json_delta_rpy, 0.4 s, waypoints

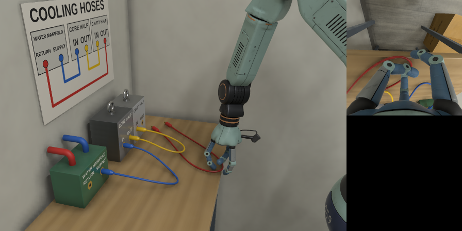R 332 -222 13, 7 11 -99, 53 83 13, 32, tips 0 23 115, 21 12 147, -21 12 146. Base. Camera 401 604 565, 10 -90 -41, -99 -11 0

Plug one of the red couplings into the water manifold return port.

{"arm": {"position": {"x": 0.3, "y": -0.2, "z": -0.9}, "rotation": {"roll": 0.0, "pitch": 0.1, "yaw": 0.0}, "grip": 0.29, "thumb": {"thumb_x": 0.0, "thumb_y": -0.1, "thumb_z": 0.9}, "index": {"index_x": 0.7, "index_y": 0.5, "index_z": 0.2}, "middle": {"middle_x": -10.7, "middle_y": 5.2, "middle_z": 4.1}}}
